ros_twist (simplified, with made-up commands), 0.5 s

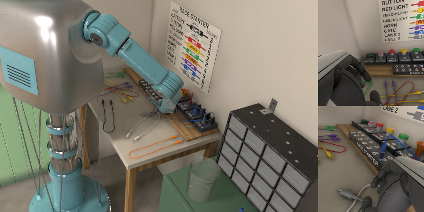R 364 -293 27, -7 52 -85, 99 13 0, 12, tips 18 28 106, 17 66 108, 6 43 74. L 382 113 297, -4 -50 -86, -100 8 -1, 12, tips 17 -28 107, 17 -66 108, 6 -44 74. Base. Camera -804 -879 994, 74 35 -58, 48 -87 9

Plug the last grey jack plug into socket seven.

right_twist: {linear: {x: -0.010, y: 0.067, z: -0.036}, angular: {x: 0.14, y: 0.02, z: -0.04}}
right_gripper: {position: 0.012}
right_thumb: {thumb_x: 0.000, thumb_y: 0.000, thumb_z: 0.000}
right_index: {index_x: 0.000, index_y: 0.000, index_z: 0.000}
right_middle: {middle_x: 0.000, middle_y: 0.000, middle_z: 0.000}
left_twist: {linear: {x: 0.000, y: 0.000, z: 0.000}, angular: {x: 0.00, y: 0.00, z: 0.00}}
left_gripper: {position: 0.012}
left_thumb: {thumb_x: 0.000, thumb_y: 0.000, thumb_z: 0.000}
left_index: {index_x: 0.000, index_y: 0.000, index_z: 0.000}
left_middle: {middle_x: 0.000, middle_y: 0.000, middle_z: 0.000}
cmd_vel: {linear: {x: 0.000, y: 0.000}, angular: {z: 0.000}}
